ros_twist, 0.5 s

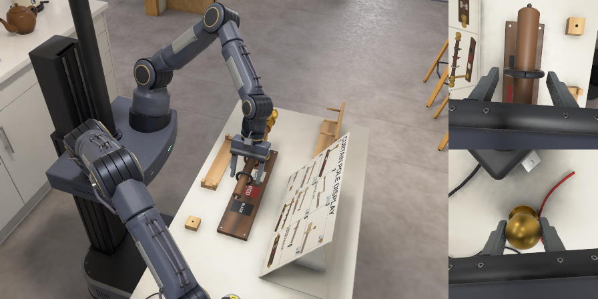R 522 -548 42, 0 0 -100, 82 -57 -1, 46. L 500 -70 159, 1 -34 -94, -100 1 -1, 70. Base. Camera 679 -859 1022, -22 70 -68, 94 33 3

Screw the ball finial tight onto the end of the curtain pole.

right_twist: {linear: {x: -0.021, y: 0.059, z: 0.137}, angular: {x: 0.29, y: 0.00, z: 0.19}}
right_gripper: {position: 0.036}
left_twist: {linear: {x: 0.001, y: 0.054, z: 0.004}, angular: {x: -0.02, y: 0.02, z: 0.02}}
left_gripper: {position: 0.030}
cmd_vel: {linear: {x: 0.000, y: 0.000}, angular: {z: 0.000}}
